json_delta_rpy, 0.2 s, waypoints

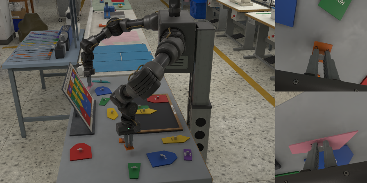R 617 -328 62, 1 0 -100, -5 -100 0, 12. L 291 425 62, 0 0 -100, 94 35 0, 12. Base. Camera 189 1720 955, 4 -91 -42, -100 -3 -2

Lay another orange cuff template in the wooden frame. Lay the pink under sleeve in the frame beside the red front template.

{"right": {"position": {"x": -57.7, "y": 19.6, "z": 4.9}, "rotation": {"roll": 0.1, "pitch": 0.5, "yaw": -12.0}, "grip": 0.00}, "left": {"position": {"x": -1.4, "y": -40.4, "z": 5.8}, "rotation": {"roll": 0.0, "pitch": 0.0, "yaw": -2.0}, "grip": 0.00}}
